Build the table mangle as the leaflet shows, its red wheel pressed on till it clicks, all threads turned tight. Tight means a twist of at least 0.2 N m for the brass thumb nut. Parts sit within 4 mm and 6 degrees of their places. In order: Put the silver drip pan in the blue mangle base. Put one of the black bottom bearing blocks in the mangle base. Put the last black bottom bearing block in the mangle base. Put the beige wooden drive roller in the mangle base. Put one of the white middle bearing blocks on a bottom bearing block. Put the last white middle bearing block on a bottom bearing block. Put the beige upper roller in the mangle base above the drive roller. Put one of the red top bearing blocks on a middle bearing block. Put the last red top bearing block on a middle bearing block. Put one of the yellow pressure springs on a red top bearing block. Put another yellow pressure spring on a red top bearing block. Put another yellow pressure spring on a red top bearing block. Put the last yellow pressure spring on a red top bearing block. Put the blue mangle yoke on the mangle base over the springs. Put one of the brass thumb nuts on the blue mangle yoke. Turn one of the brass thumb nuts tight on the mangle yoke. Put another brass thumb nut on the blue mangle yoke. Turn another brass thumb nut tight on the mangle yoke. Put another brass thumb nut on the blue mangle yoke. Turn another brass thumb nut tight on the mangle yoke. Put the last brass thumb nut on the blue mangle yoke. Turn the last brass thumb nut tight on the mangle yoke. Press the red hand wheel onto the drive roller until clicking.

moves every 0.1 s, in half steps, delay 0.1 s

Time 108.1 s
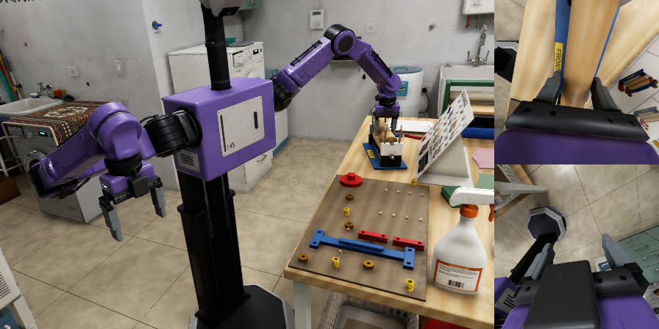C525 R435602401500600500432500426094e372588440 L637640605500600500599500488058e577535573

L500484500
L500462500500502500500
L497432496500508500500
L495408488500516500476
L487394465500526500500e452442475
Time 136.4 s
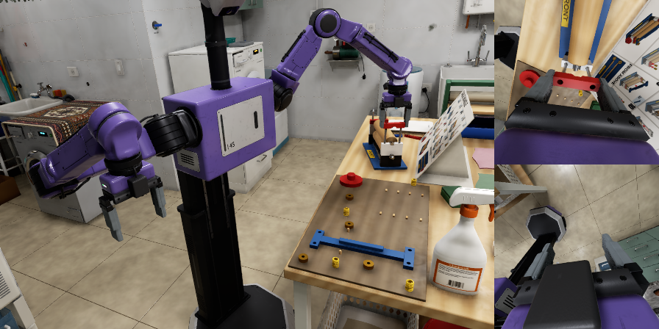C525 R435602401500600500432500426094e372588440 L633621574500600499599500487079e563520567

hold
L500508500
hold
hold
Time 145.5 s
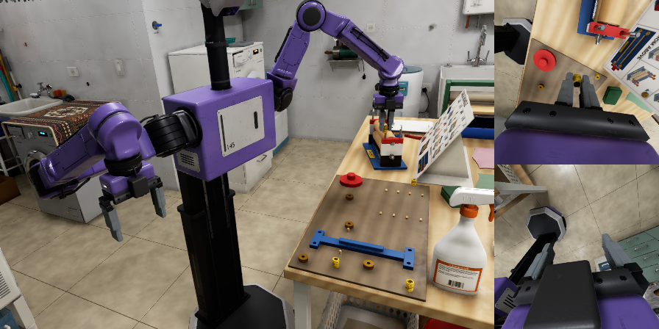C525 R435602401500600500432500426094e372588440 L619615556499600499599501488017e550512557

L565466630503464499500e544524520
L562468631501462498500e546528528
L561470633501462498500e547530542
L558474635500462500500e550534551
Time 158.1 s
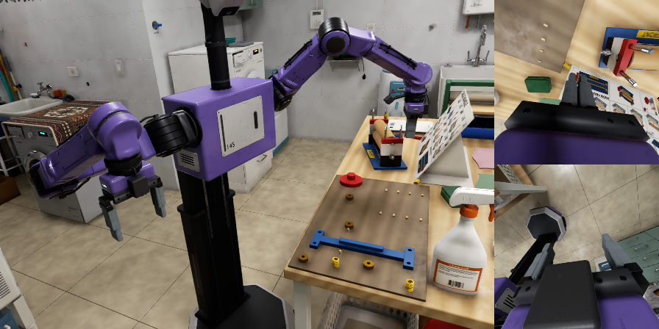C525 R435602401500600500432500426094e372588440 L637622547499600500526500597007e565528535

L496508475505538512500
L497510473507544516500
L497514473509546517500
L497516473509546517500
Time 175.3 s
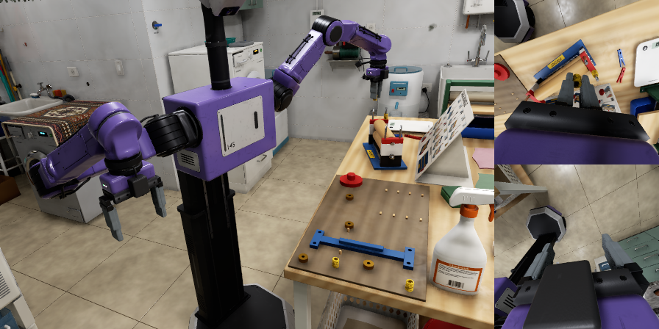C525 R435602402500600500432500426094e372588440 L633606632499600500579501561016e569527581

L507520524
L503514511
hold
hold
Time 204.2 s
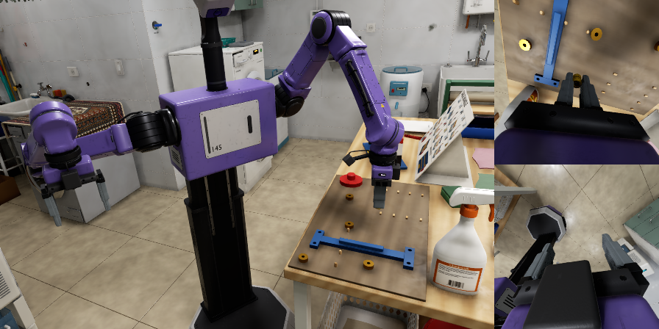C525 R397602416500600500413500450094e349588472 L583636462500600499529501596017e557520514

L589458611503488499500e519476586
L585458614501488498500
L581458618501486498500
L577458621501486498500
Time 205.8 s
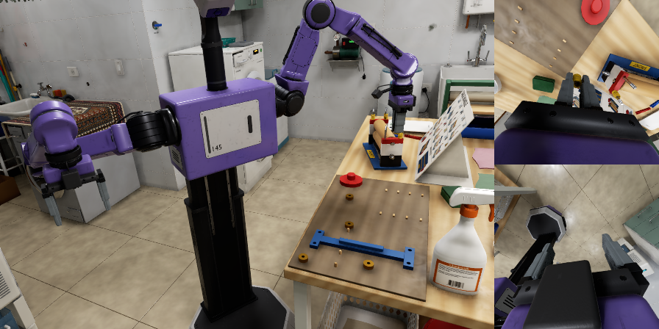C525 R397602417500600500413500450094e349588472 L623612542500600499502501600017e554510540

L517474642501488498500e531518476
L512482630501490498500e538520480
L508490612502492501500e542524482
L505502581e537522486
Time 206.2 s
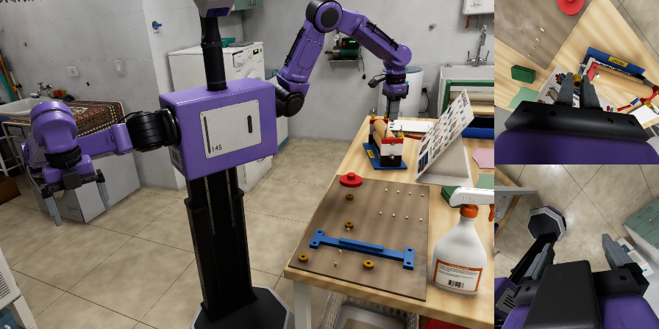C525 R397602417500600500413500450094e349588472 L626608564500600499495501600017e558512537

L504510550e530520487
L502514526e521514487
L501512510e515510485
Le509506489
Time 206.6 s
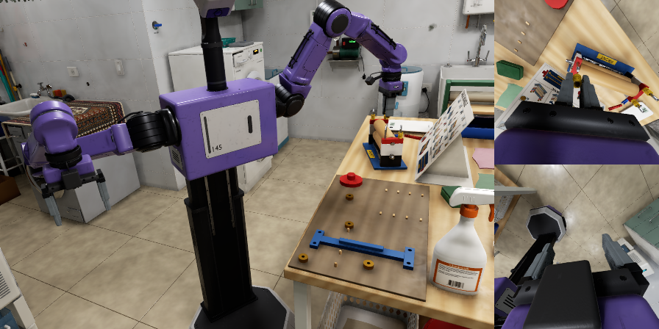C525 R397602417500600500413500450094e349588472 L626609574500600499493501600017e563515535

hold
hold
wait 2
L500512500501500498500
L500524500
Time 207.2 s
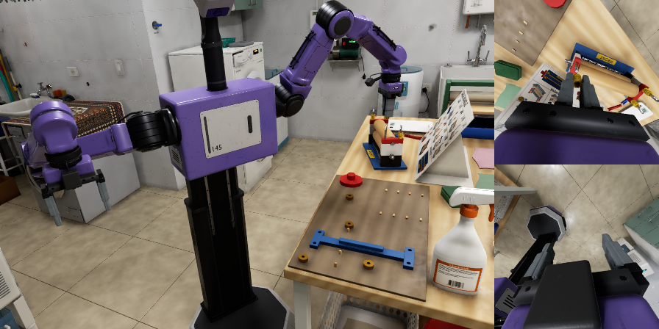C525 R397602417500600500413500450094e349588472 L626610575500600500493500600017e564516533

L498532499
L500530500
L500528500
L499524502
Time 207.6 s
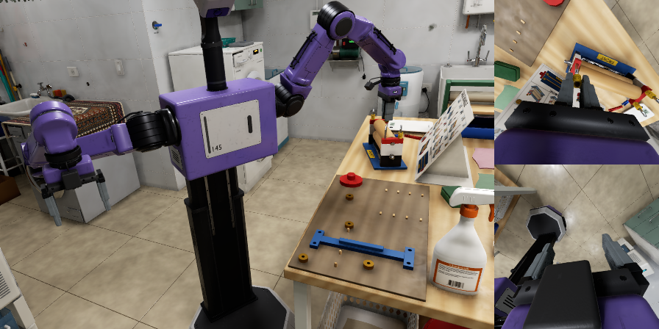C525 R397602417500600500413500450094e349588472 L626614575500600500493500600017e566517534

L497524501498500499500
L498522499
L500522500
L501522498
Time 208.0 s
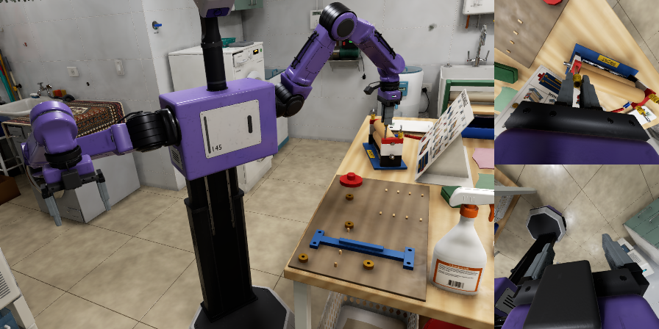C525 R397602417500600500413500450094e349588472 L626618575501600500493500600017e567518535

L500522500
L500522500
hold
hold
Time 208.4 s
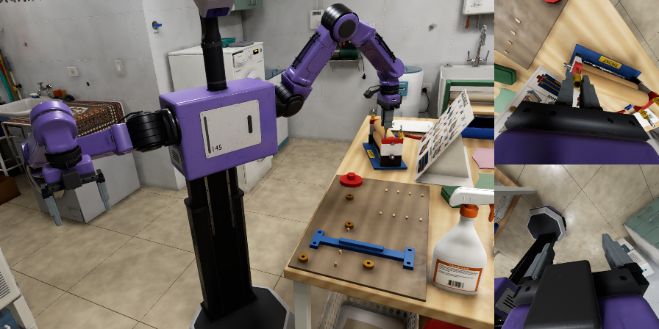C525 R397602417500600500413500450094e349588472 L626621575501600499493501600017e569519535

L500502500
hold
hold
L500514500
L500526500
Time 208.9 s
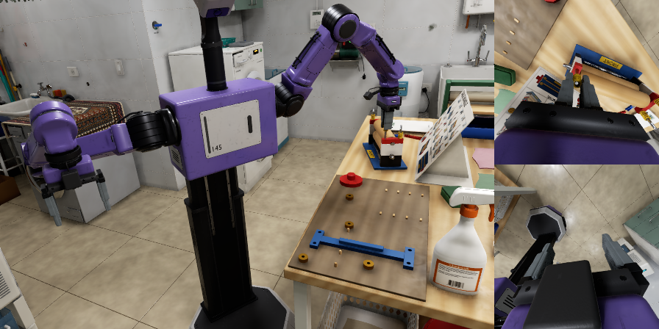C525 R397602417500600500413500450094e349588472 L626622575501600499493501600017e569519536

L500540500
L500542500
L500536500
L500526500
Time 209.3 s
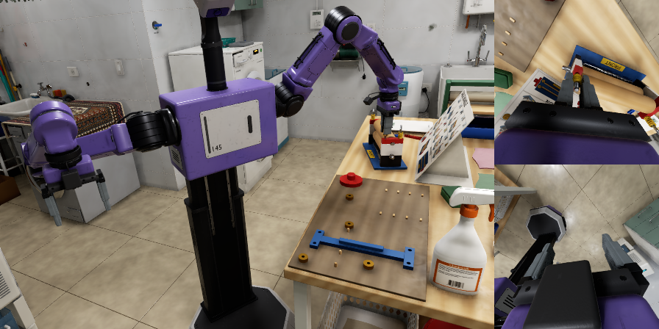C525 R397602417500600500413500450094e349588472 L626628575501600499493501600017e572521537

L500516500
L500508500500500500510
hold
hold
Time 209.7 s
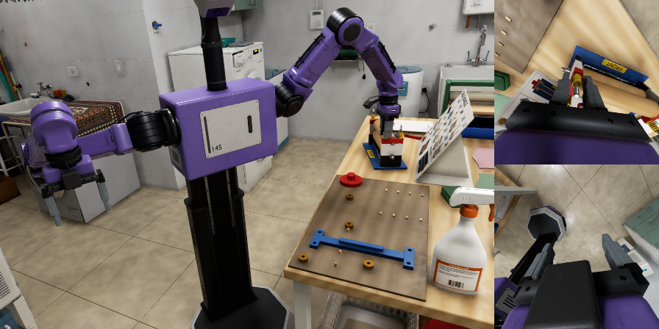C525 R397602417500600500413500450094e349588472 L626631575501600499493501600027e573522537

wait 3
L500482500
L500460500e482488483
L500428500
L498404499
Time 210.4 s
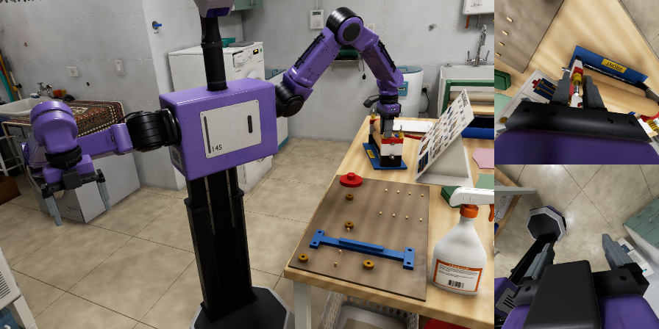C525 R397602417500600500413500450094e349588472 L626629575501600499493501600027e572521537

L499396493500510500500
L497400485500522500500e455474475
L497422469500534500500e460484464
L497446452502544501517
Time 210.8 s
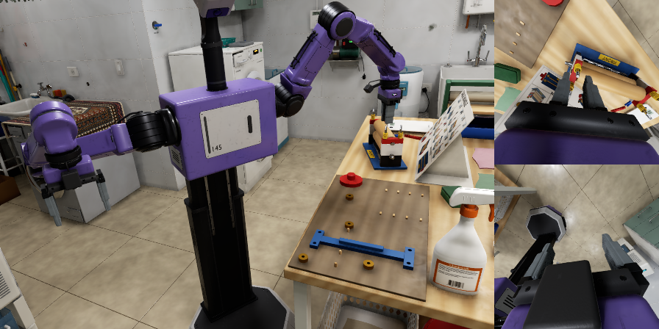C525 R397602417500600500413500450094e349588472 L626613574501600499497501600027e565517534

L496468438502548501500
L496478429500552500500
L493486427499552502500
L493490427499552502500
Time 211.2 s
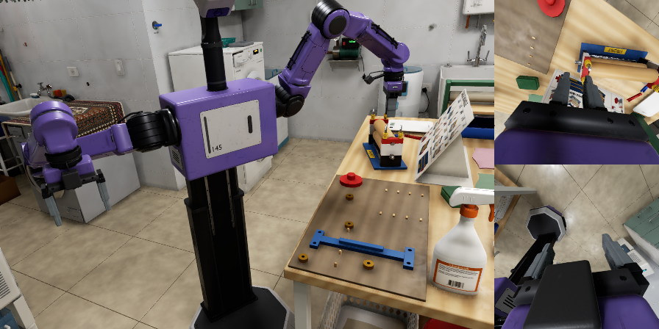C525 R397602416500600500413500450094e349588472 L626606565501600500522500598027e559515528

L490494428499552502500e472494475
L491496426500552500500e475500463
L491498426500552500500e474502460
L489500425500552500500e474500469
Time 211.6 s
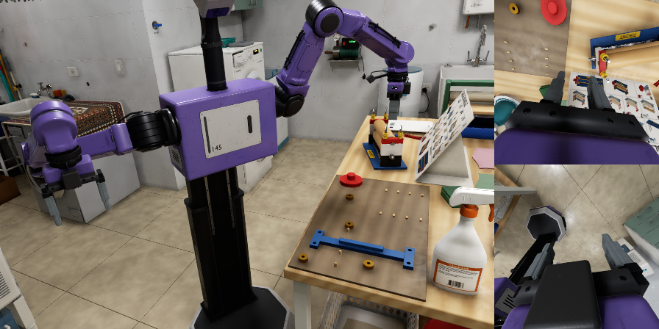C525 R397602417500600500413500450094e349588472 L624605554500600500549500587044e554513525

L488502427500552500500
L488502427500552500500
L485504428500552500500
L484506427499552502500
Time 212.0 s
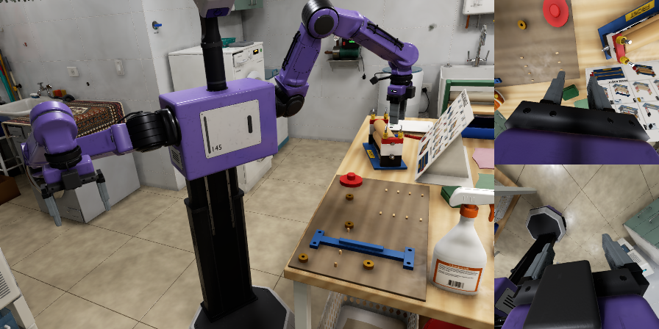C525 R397602416500600500413500450094e349588472 L623605542501600500571500570044e550513520

L484506427499552502500
L484506427500552500500
L483506428500552500500e480498491
L483508428498552499500e481498489
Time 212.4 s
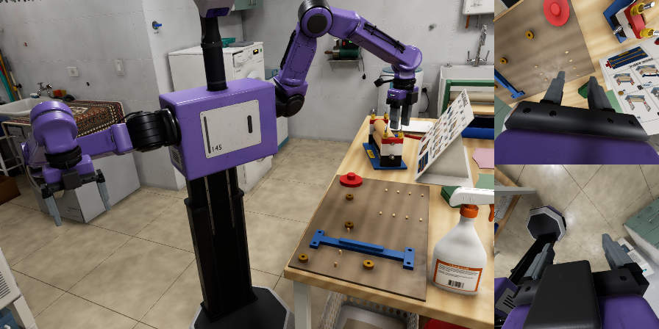C525 R397602416500600500413500450094e349588472 L620606530500600500588500547044e547512520

L480508429499552502500
L480510429499552502500
L478510428500552500500
L477510430498552499500
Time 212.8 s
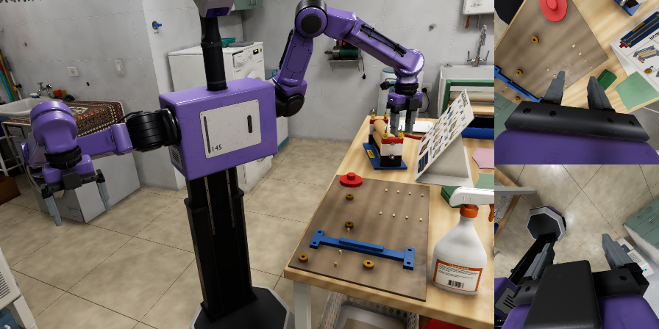C525 R397602416500600500413500450094e349588472 L618607519500600500598500520044e544512518

L477510430498552499500
L476512432500552500500
L476512432500552500500
L477512435500548500500e493504492
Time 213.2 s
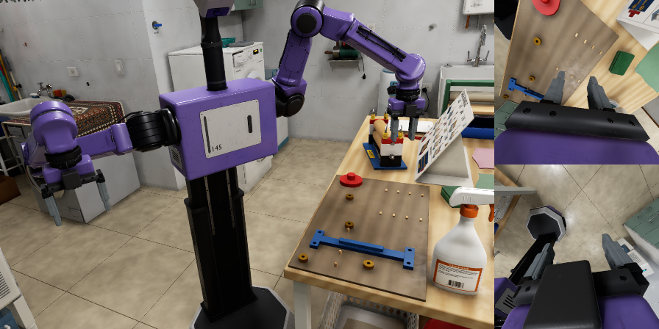C525 R397602417500600500413500450094e349588472 L614609508500600500600500491044e542512517

L483508452499534502500e495504493
L490504474500520500500
hold
hold
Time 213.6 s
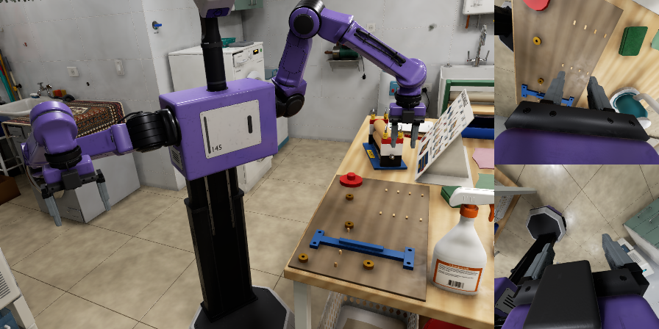C525 R397602416500600500413500450094e349588472 L611610499500600500595500470044e541512516

hold
hold
L491506479499516502500
L482510458499532502500
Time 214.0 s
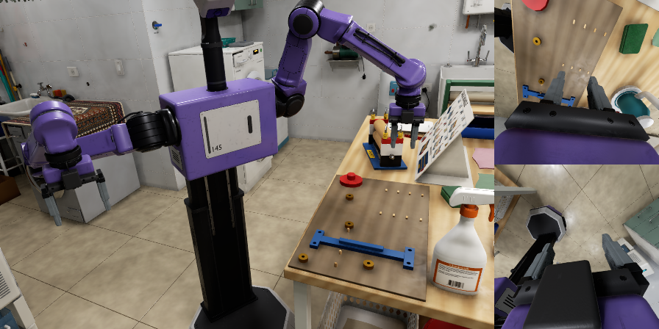C525 R397602417500600500413500450094e349588472 L611610499500600500595500469044e541512516

L476514441499544502500
L472514434498550499500
L471516433498550499500
L469516432498552499500
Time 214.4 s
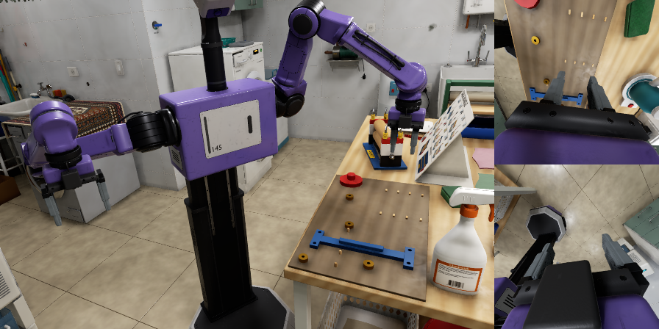C525 R397602417500600500413500450094e349588472 L608612492499600500587500451044e541513515

L468516434500552500500e500506484
L468516434500552500500e501508482
L467518436500552500500e501508482
L467520436500552500500e504510484
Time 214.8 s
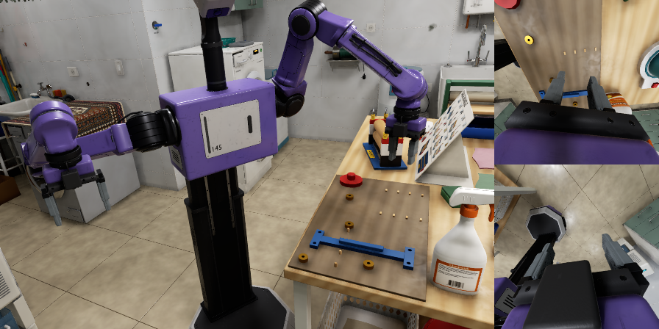C525 R397602417500600500413500450094e349588472 L603615481500600500570500428044e541514513

L466520438500552500500e504510484
L466520438498552499500e504510484
L465520439498552499500
L463520438498552499500
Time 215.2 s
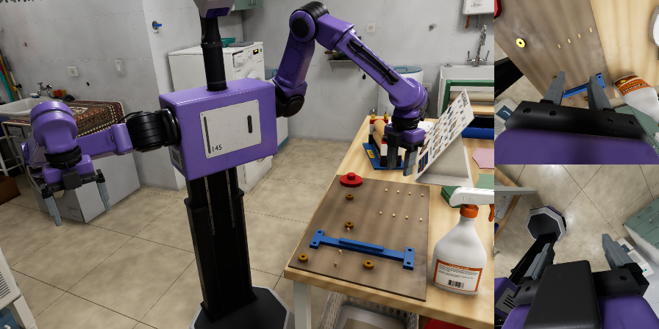C525 R397602417500600500413500450094e349588472 L598618471500600500546500411044e542515511

L462522440500552500500
L462524440499552502500
L462524440499552502500
L461526442499552502500
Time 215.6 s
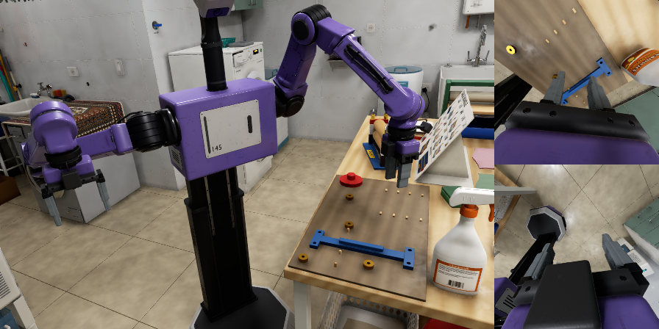C525 R397602417500600500413500450094e349588472 L592621461500600500519500402044e543517508

L463528443500552500500
L462530445498552499500e502522471
L462532445498550499500
L461536446498550499500
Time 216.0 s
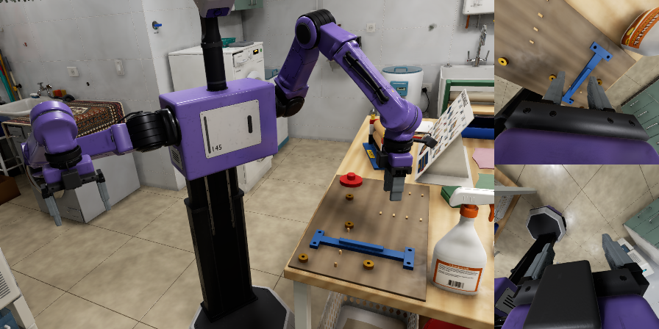C525 R397602417500600500413500450094e349588472 L587626452500600500490500400044e545520504

L463544447500548500500
L465554453500546500500
L474570465500532500500
L484578480
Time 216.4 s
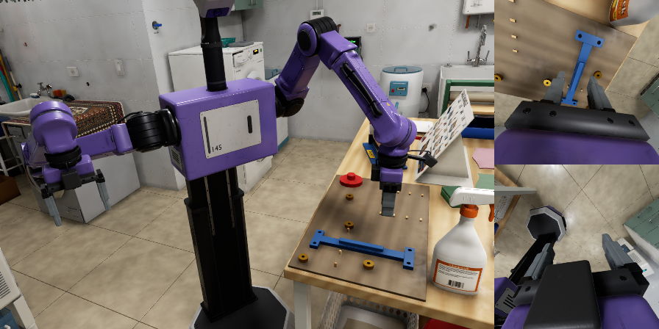C525 R397602417500600500413500450094e349588472 L581632443500600500464500407044e546525499

L493572492
L497558498
L500538500
L500522500
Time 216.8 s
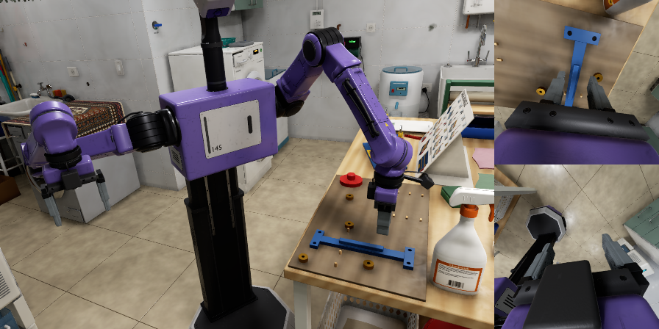C525 R397602416500600500413500450094e349588472 L579644441500600500457500410044e548531494

hold
hold
hold
L487504507
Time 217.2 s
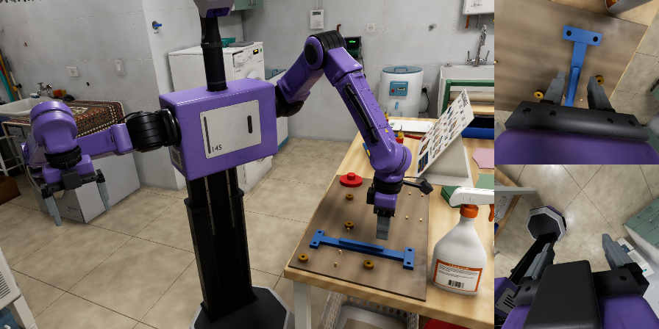C525 R397602416500600500413500450094e349588472 L579646441500600500457500410044e549532493

L472510517
L449522526499502502500e473488499
L435536535
L437558531
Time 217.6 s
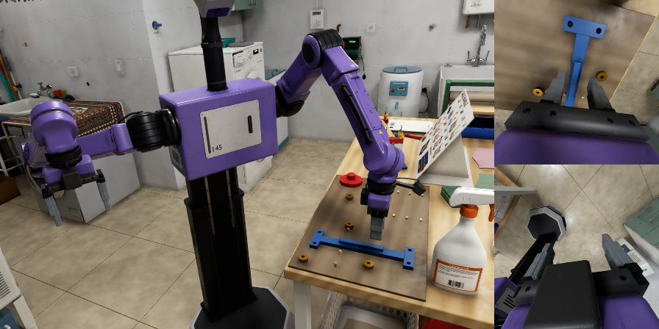C525 R397602416500600500413500450094e349588472 L574648443500600500457500410044e547531493

L452576524
L474576513
L490566506
L496546503
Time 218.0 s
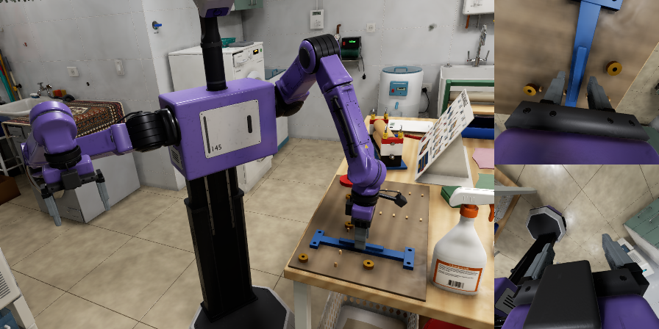C525 R397602417500600500413500450094e349588472 L567659447500600500456500410044e545534489

L499528502
L499514502
hold
hold
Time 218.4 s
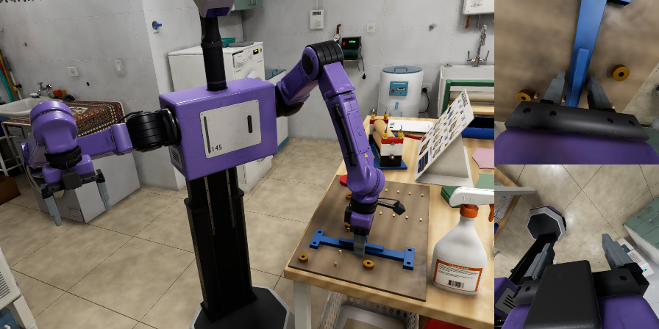C525 R397602417500600500413500450094e349588472 L566664447499600500456499410044e546538487

L500502500500500500475
hold
L500500500
hold
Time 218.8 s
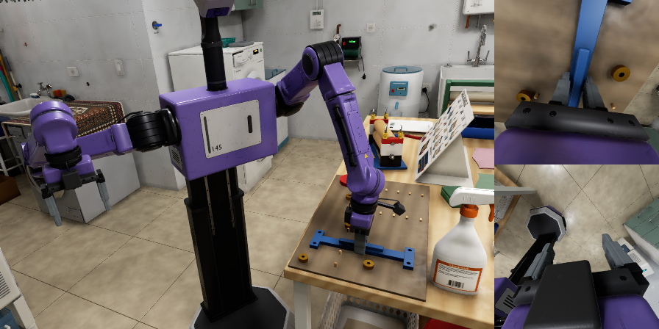C525 R397602417500600500413500450094e349588472 L566664447499600500457499410028e546538487

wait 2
L500482500
L502460501500498500500
L510432508500492500500
L522410519500482500500e485440544
L544400540500474500500e489434556
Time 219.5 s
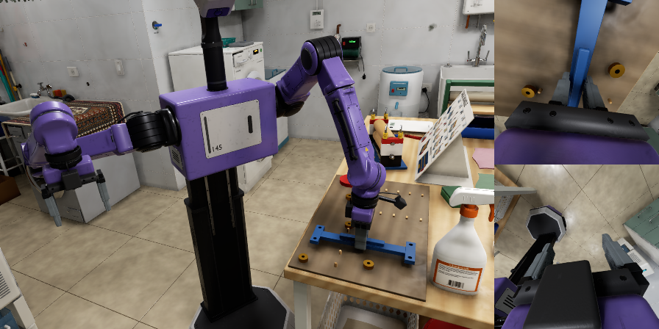C525 R397602416500600500413500450094e349588472 L567658447499600500458499409028e546535489

L564400558500466500500e499434564
L579410576500462500500
L588420585500460500500
L592428595500460500500
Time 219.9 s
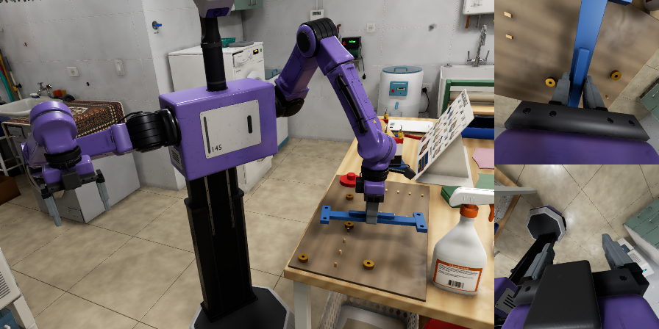C525 R397602416500600500413500450094e349588472 L577643456500600499475499403028e545525498

L591434599500460500500
L591438603502460501500e515466563
L588444609502460501500e511470559
L586446612502458501500
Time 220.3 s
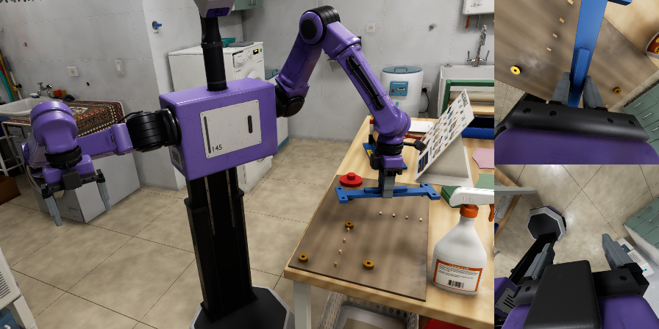C525 R397602417500600500413500450094e349588472 L591633472499600499497499400028e548518510

L583448615501458498500
L579450617501460498500
L577452621501460498500
L572454625500460500500e508486551
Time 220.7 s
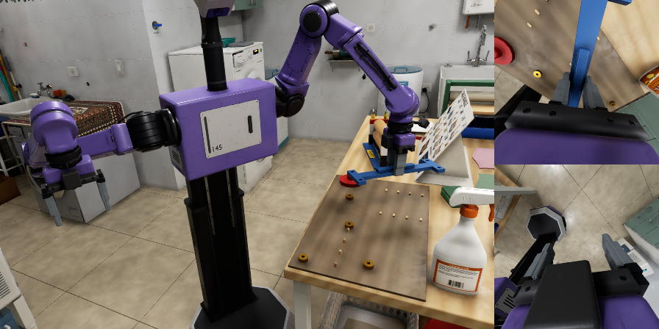C525 R397602416500600500413500450094e349588472 L604625489500600499519499402028e550513519

L569456628500460500500e509488546
L563458629502460501500e505490540
L559460633503460499500e502494522
L553462635503458499500e498500499
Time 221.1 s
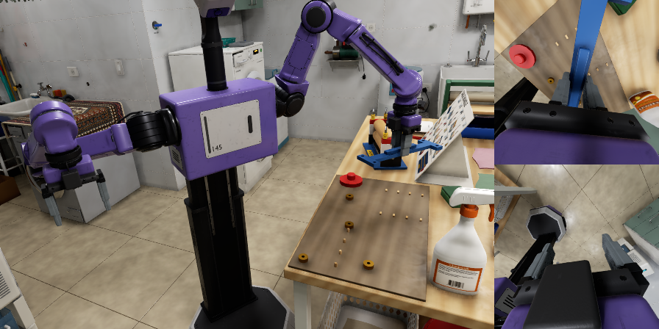C525 R397602417500600500413500450094e349588472 L614619509499600499540499408028e551511528

L548462639501458498500e498506478
L541464640501460498500e505512471
L538464640501460498500e514510487
L533466642503460499500e523510497
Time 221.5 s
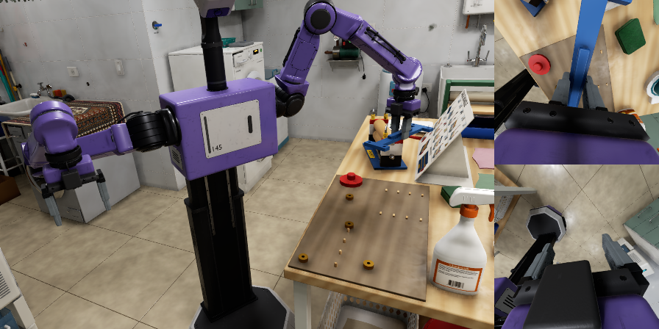C525 R397602417500600500413500450094e349588472 L621614531499600498559499419028e552511527

L528468644503460499500e530510508
L519470646501460498500e533508518
L514472647501460498500e537512520
L507474648501460498500e540514522
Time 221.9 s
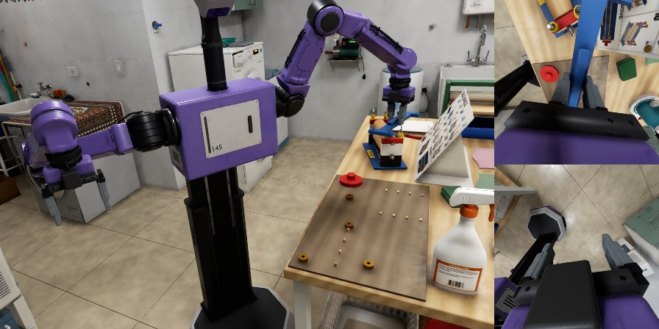C525 R397602417500600500413500450094e349588472 L625609553500600499575499434028e556513528

L502476648502460501500e542516532
L498480648502460501500e545518534
L493482647502460501500e548522538
L486486648503460499500e545520546
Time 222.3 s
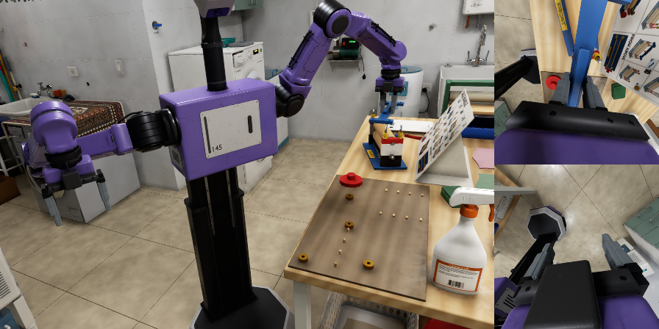C525 R397602417500600500413500450094e349588472 L626606577500600498588499452028e562515533

L482488648503460499500e547526547
L477494648503460499500e549530552
L473500643502460501500e554538551
L473510627502466501500e553540548
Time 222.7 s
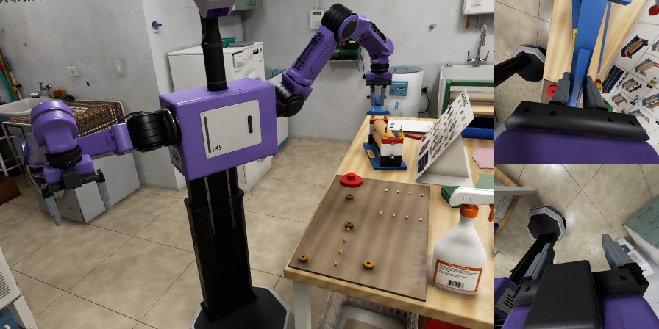C525 R397602417500600500413500450094e349588472 L623604600500600499596500473028e570519540

L476518605503474499500e544536545
L482524573503484499500
L487526543
L494522519
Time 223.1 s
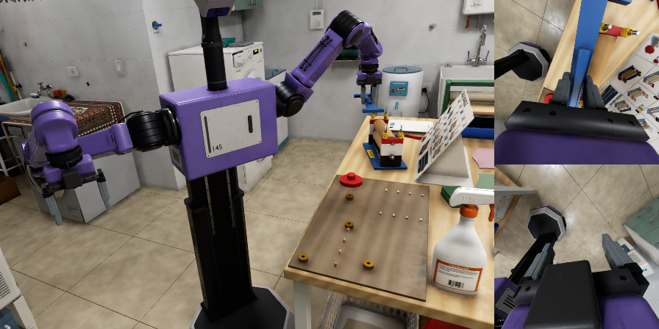C525 R397602417500600500413500450094e349588472 L619608616500600499599500487028e577524548

L496514507
hold
hold
hold
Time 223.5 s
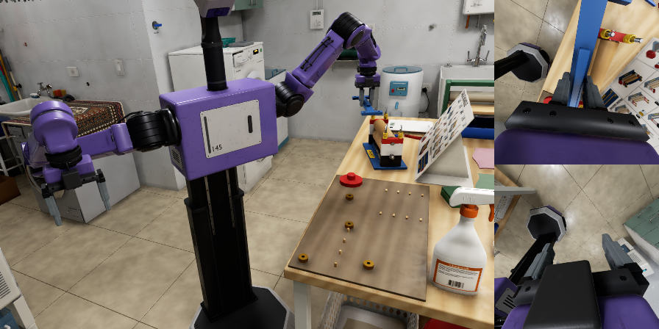C525 R397602417500600500413500450094e349588472 L619610618500600500599500487028e578526550

L498498499
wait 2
L509498491
L520500484
L539504471
